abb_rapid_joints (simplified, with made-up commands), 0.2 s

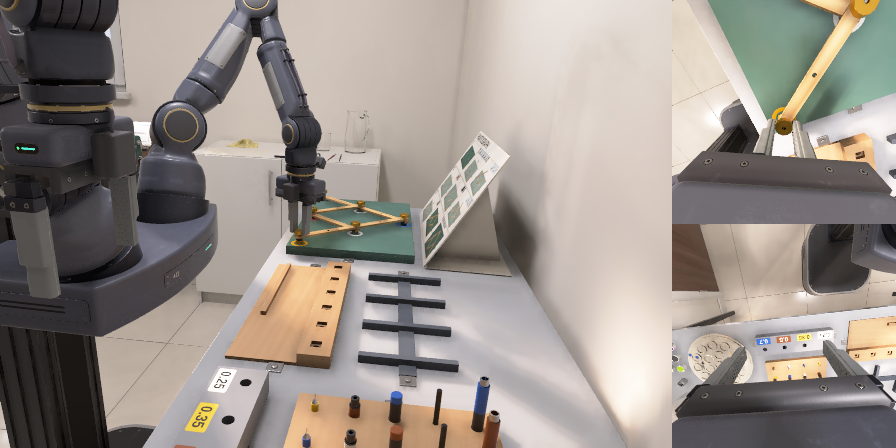R joints 16 -10 -15 113 -21 67 -25, 268 -420 255, 0 0 -100, 0 100 0, 110. L joints 31 26 22 132 -59 34 -74, 320 262 59, 0 0 -100, 91 -42 0, 24. Torso joints 531. Base. Camera 543 -799 430, -12 94 -31, 99 14 4
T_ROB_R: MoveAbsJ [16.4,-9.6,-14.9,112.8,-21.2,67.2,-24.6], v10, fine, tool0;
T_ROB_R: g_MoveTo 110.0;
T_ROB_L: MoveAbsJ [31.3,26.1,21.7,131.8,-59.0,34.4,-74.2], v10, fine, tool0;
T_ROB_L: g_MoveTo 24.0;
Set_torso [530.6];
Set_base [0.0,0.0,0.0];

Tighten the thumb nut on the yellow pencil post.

T_ROB_L: MoveAbsJ [34.7,26.7,25.6,132.0,-61.8,35.5,-97.3], v80, fine, tool0;
T_ROB_L: g_MoveTo 0.0;
Set_base [0.1,-0.2,0.0];
